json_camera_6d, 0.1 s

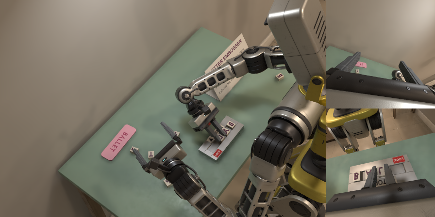R 213 102 1653, 65 74 20, -62 66 -42, 21. L -39 95 1364, -50 -59 63, 71 -70 -8, 110. Base. Camera 1445, -9 -59 -80
{"right": {"position": [0.213, 0.102, 1.653], "rotation": [0.441, -0.145, -0.886, -0.622, 0.662, -0.418], "gripper": 0.021}, "left": {"position": [-0.039, 0.095, 1.364], "rotation": [-0.487, -0.409, -0.772, 0.713, -0.696, -0.081], "gripper": 0.110}, "base": [0.000, 0.000, 0.000]}

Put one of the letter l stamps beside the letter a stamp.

{"right": {"position": [0.216, 0.102, 1.656], "rotation": [0.442, -0.145, -0.885, -0.622, 0.661, -0.419], "gripper": 0.016}, "left": {"position": [-0.039, 0.095, 1.364], "rotation": [-0.487, -0.409, -0.772, 0.714, -0.696, -0.081], "gripper": 0.110}, "base": [0.000, 0.000, 0.000]}
